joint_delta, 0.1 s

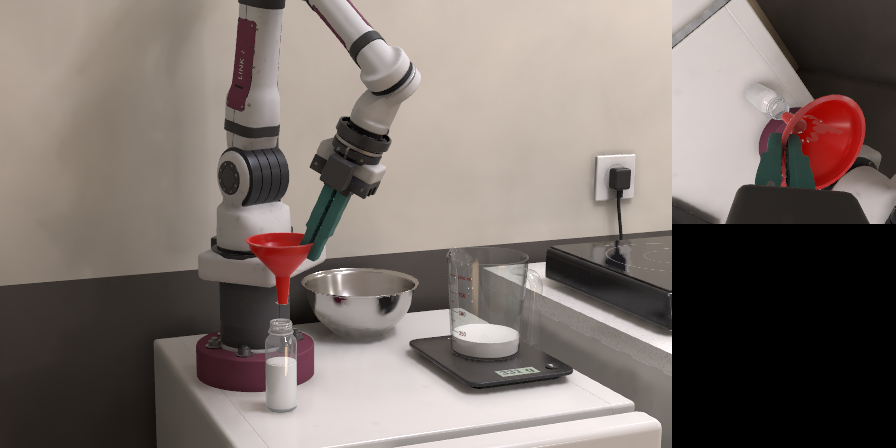R joints 24 1 128 -37 90 43, 143 -113 221, -43 -1 -90, -90 -2 43, 4. Camera 742 -1368 524, -40 90 -19, 91 41 0

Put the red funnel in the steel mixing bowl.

R459471484493528461501
